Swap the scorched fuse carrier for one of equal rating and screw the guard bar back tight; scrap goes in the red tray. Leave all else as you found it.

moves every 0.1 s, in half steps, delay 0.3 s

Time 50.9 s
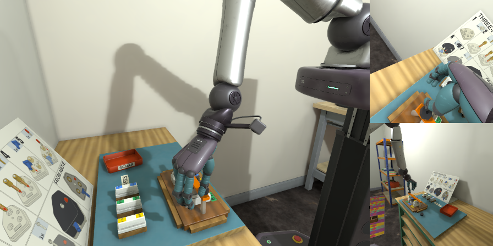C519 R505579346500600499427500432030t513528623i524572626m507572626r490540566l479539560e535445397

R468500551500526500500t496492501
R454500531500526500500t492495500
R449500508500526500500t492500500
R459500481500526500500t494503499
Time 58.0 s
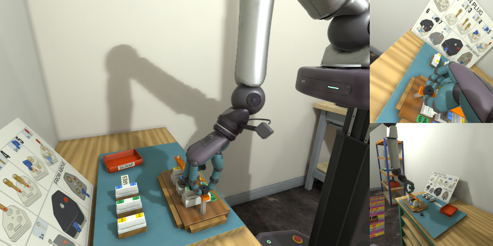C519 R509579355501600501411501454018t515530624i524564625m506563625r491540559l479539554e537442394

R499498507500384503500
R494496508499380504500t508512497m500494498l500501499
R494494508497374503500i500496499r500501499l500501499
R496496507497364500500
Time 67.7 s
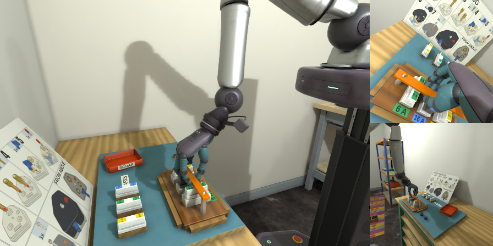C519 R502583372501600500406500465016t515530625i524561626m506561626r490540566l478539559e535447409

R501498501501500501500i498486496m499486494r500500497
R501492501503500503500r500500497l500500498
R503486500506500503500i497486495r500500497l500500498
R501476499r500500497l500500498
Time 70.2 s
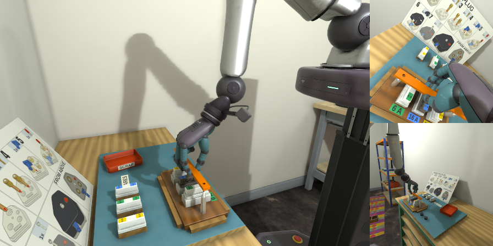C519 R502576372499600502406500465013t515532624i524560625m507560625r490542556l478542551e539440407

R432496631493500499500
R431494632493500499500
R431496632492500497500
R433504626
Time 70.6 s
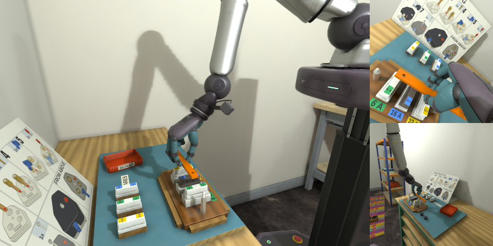C519 R495576385500600500407500465013t515532624i524560625m507560625r490542556l478542551e540442422

R441520617493500499500
R458550583
R477580548
R493596518
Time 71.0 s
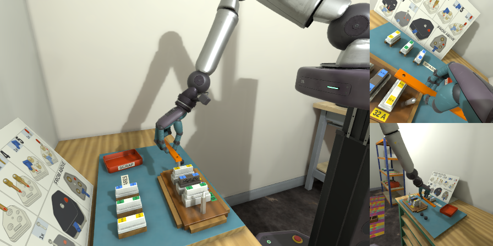C519 R484576405502600495407500464013t515532624i524560625m507560626r490542556l478542551e547449445

R499596504
R503578500
R503554500
R503530500
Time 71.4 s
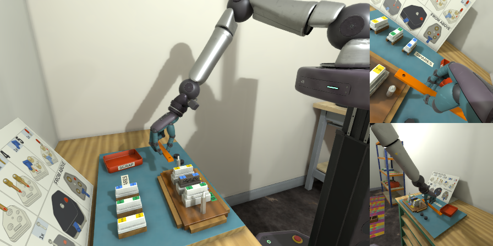C519 R478586416503600493407500464013t515532624i524560625m507560626r490542556l478542551e549464456

hold
R501504499
hold
hold
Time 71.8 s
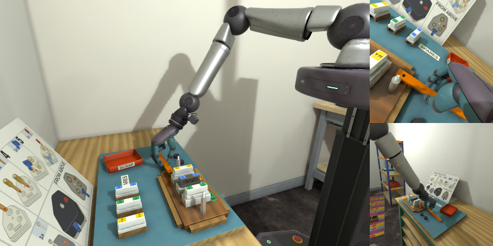C519 R478596416502600493407500464013t515532624i524560625m507560626r490542556l478542551e547474457

hold
Rt502520493i498490496m499489495r500501500
R500500497t501507498i499497499m500496498
Rt500499500i500501500m500501500r500499500
R500496497t500497500i500503500m500503500r500499500
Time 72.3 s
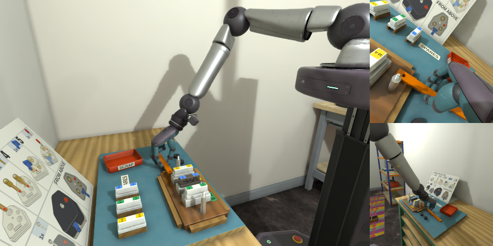C519 R478597416502600493407500464013t515532624i524560625m507560625r490542556l478542551e547474457

R501482499t500496500i500505500m500505500
R501466499t500493500i500509500m500509500r500500503l500498504
R501450499t500496500i500506500m500507500r500499504l500499503
R501440499t500496500i500505500m499506500r500499507l501498506
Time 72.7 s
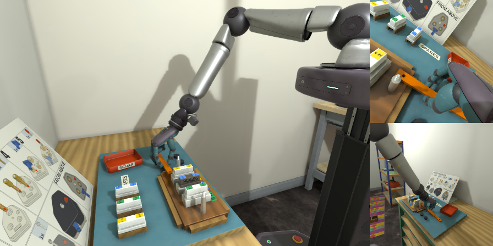C519 R478597416502600493407500464017t515529624i524561625m507561626r490541556l478542551e547474457

R503432497t500487500i500514500m499514500l501500503
R506424492t500475500i500525500m500525500r500499503l500500503
R519418471503500500500t500473500i500527500m500526500r500500502l500500502
R535418447504500501500r500500502
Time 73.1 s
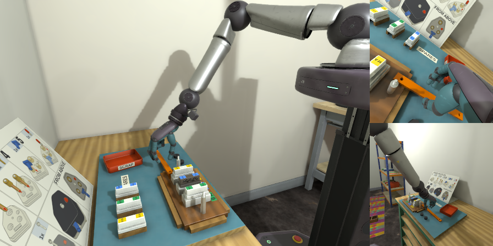C519 R478591416502600494407500464030t515524624i524569625m507570626r490540560l478540555e548469457

R552438416506500500500
R563462396506502500500r500500502l501500501
R569484385506502500500e463434379
R572494382504500501500e463450374
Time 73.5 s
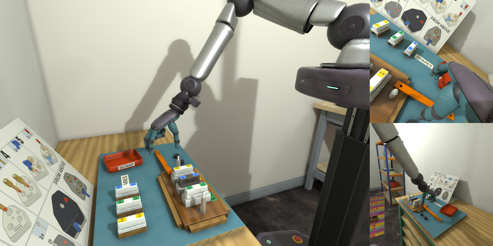C519 R480579412502600494407500464086t515497624i524597626m506597626r490540564l478540558e549456452

R575500382506500503500l500499501e468464375
R572506388e468476375
R559520409504500501500e469498396
R540530435504500501500e470516423
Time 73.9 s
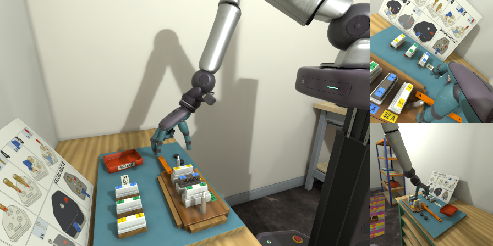C519 R490574396501600497406500465090t515494624i524599626m506599626r490540566l479540559e544444434

R524528465
R512518483
hold
hold
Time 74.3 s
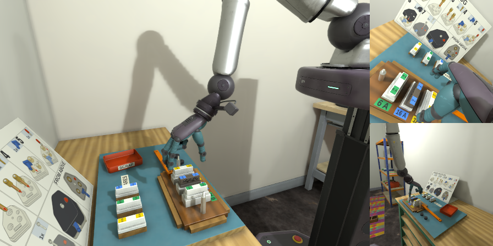C519 R499577380500600499406500465090t515494624i524599626m506599626r490540566l479539560e539442417

hold
hold
hold
Rt500498500i497502500m499486498
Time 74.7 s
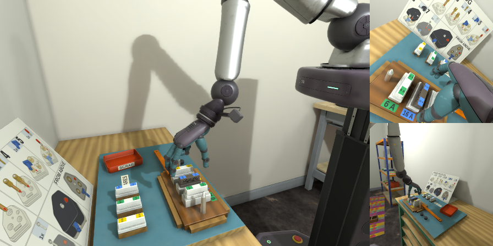C519 R500579378500600500406500465090t515494624i524599626m506599626r490540566l479539560e537444415

Rt500496500i494505499m498459483
Rt501495499i493506498m499449460
Rt500496499i494504498m501463454
Ri497502499m501485467
hold
Rt500499500m501499495
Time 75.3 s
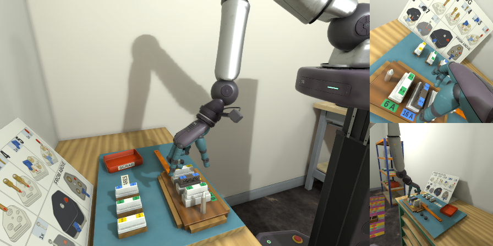C519 R500579378500600500406500465076t515490624i518604625m505559608r490540566l479539560e537444415

hold
Rm500500499
hold
R501506501t500513502i499489502
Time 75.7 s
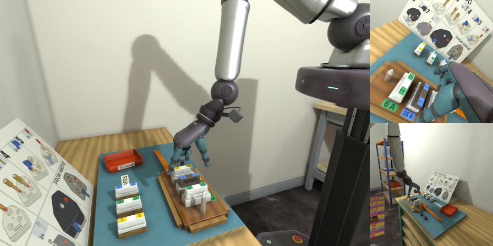C519 R500579378500600500406500465072t515488623i515606624m506544575r490540566l479539560e537444415

R501522501t500514502
R501536501t500514501i500491501
R501542501i500495500
R501536501i500496500
Rt500512499i500481500
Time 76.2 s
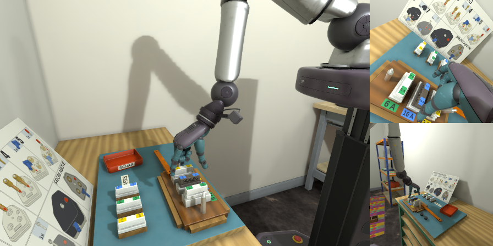C519 R500581378500600500406500465057t515498625i514596626m506544574r490540566l479539560e537445415

R501510501t500501498i500495500
Rt500497499i500502500
Rt500502500i501496500
Rt501518499i502478498m500500497r500500498l500501498
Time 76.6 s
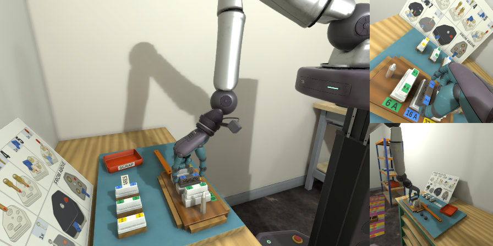C519 R500586378500600500406500465040t515509625i515583626m506544574r490540566l479539560e534450415

Rt502533495i503464493r500500497l501500497
Rt500503500i500497500m500500501r500501500l501500500
Rt501517498i502484498m501500500r500501499l500500499
Rt502530494i503471493m500500497r500500497l500501498
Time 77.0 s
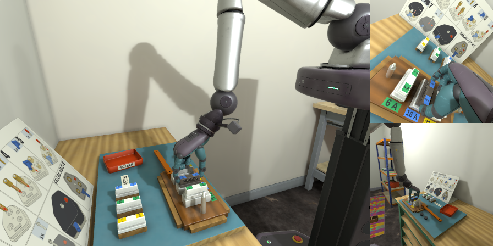C519 R500586378500600500406500465038t515510625i515581626m506544573r490540565l478539559e534451415

Rt503535492i504465491m500500497r500500497
Rt503537491i504463489m500500497r500500497l501501498
Rm500500497r500500497l501501498
R503498500l500501498
Rm500500497r500500497l500500498
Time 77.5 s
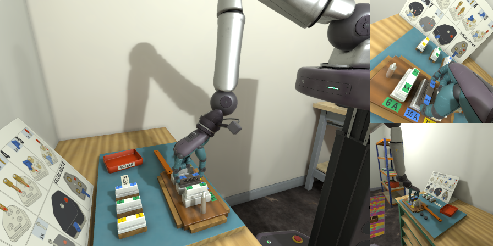C519 R500587378500600500406500465036t515511624i515581626m506544570r490540562l479540556e534451415

Rm500500497r500501497l500500498
hold
R504496501499500504500m500500497l500501498
R506494503496500513500
R510492504491500523500i505464490m500501498r500501499
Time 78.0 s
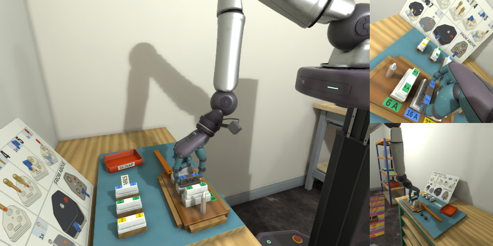C519 R500587378500600500406500465036t515511625i515581625m506544566r490540559l479541553e534451415

R513492504488500534500
R513492504487500535500
R510492502487500530500t502536491i502463489r499501499
R506494500493500513500
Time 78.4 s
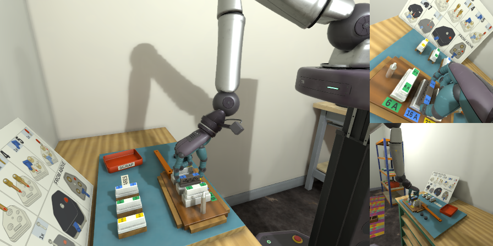C519 R501586378493600498407493465036t515511625i516581626m506545563r490542557l478542551e534453420

R499496499501500493500
R492496497510500476500
R489496497515500466500t504535492i506466491
R489494497513500465500t503534493i505468492
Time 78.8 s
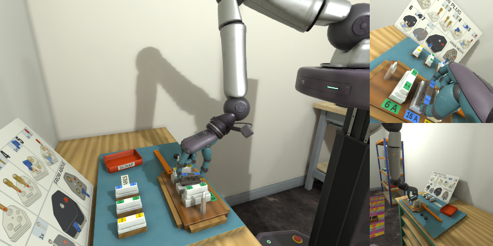C519 R502585378481598492408480465037t514511624i514580625m506545563r490543556l478542551e533457424

R492490497509500472500t503532494i505469493
R497486497t502533493
R501484499501500496500i504468492
R504484501500500503500t503535492i503466491
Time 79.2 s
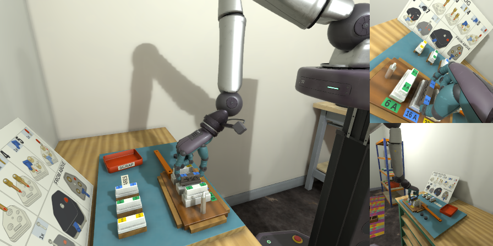C519 R500585378495600499407495464037t515511624i515580625m506545563r490543556l478542551e534451417

Rt503537492i503464490
Rt503537491
hold
hold
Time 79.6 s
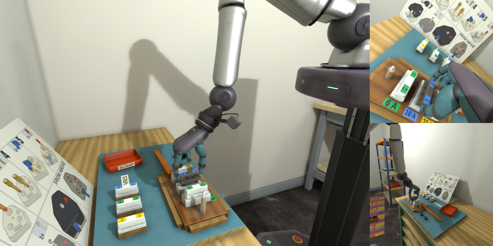C519 R500583378501600500407502465037t515511624i516580626m506545563r490543556l478542551e535447414

R501482501
R501464501
R499442504500502500500
R489430511500504500500
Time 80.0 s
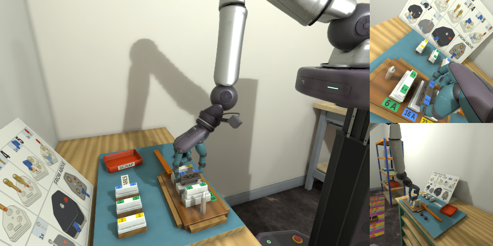C519 R500583378500600500407500464037t514511624i517580626m506545563r490543556l478542551e536447415

R460436531500508500500t504537491
R430450554500510500500
R403470572500512500500
R390484582500512500500
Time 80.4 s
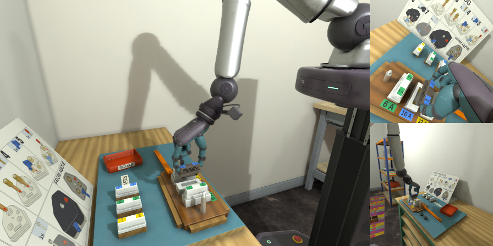C519 R500576378500600500406500465037t515511624i517580626m506545563r490543556l478542551e539441414

R386492586499512501500
R386496586499512501500
R387498588499512501500t505537492
R386498586500512500500
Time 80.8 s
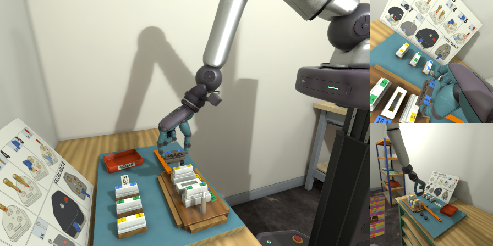C519 R487570387501600500404501470037t515511624i517580626m506545563r490543556l478542551e542438419

R386498586501512501500
R387498585501512501500
R386498586501512501500t503536492i502465491
R387502585500512500500
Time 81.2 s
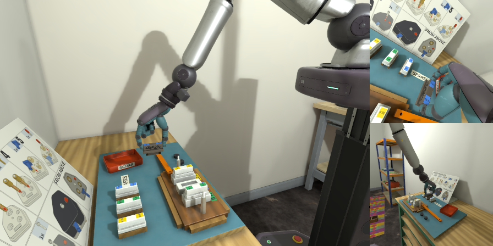C519 R469570401501600500403500477037t516511624i517580626m506545563r490543556l478542551e540444426

R396522579499512501500
R409544570500512503500t502534493i504467492
R434562550500512503500t501533493i504469492
R460564531t501531494i505470493
